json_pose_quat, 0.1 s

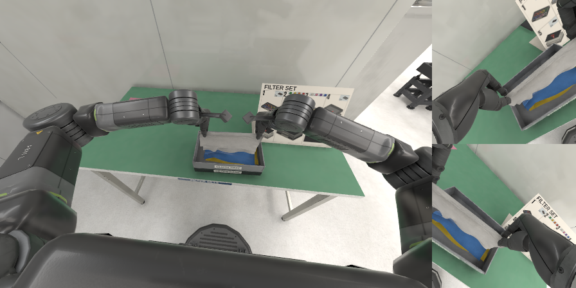R 453 -117 213, 0 0 -100, 99 16 0, 0, tips 15 42 126, 16 56 127, 6 45 63, -10 43 56, -22 42 51. L 445 91 216, 0 0 -100, -100 8 0, 0, tips 16 -37 126, 17 -52 126, 6 -44 68, -10 -41 61, -21 -40 55. Base. Head 6 52. Camera 69 8 634, 61 6 -79, 10 -99 0
{"right": {"position": [0.453, -0.117, 0.213], "rotation": [0.002, -0.648, -0.761, -0.001], "gripper": 0.000, "thumb": [0.015, 0.042, 0.126], "index": [0.016, 0.056, 0.127], "middle": [0.006, 0.045, 0.063], "ring": [-0.010, 0.043, 0.056], "little": [-0.022, 0.042, 0.051]}, "left": {"position": [0.445, 0.091, 0.216], "rotation": [0.000, -0.680, 0.734, 0.000], "gripper": 0.000, "thumb": [0.016, -0.037, 0.126], "index": [0.017, -0.052, 0.126], "middle": [0.006, -0.044, 0.068], "ring": [-0.010, -0.041, 0.061], "little": [-0.021, -0.040, 0.055]}, "base": [0.000, 0.000, 0.000], "head": [0.105, 0.906]}

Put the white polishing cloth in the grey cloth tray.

{"right": {"position": [0.453, -0.119, 0.212], "rotation": [0.001, -0.650, -0.760, 0.000], "thumb": [0.017, 0.070, 0.114], "index": [0.021, 0.030, 0.115], "little": [-0.021, 0.042, 0.051]}, "left": {"position": [0.444, 0.093, 0.215], "rotation": [0.001, -0.680, 0.733, 0.001], "thumb": [0.015, -0.047, 0.123], "index": [0.018, -0.046, 0.124], "middle": [0.006, -0.044, 0.069], "little": [-0.021, -0.040, 0.056]}, "head": [0.107, 0.905]}
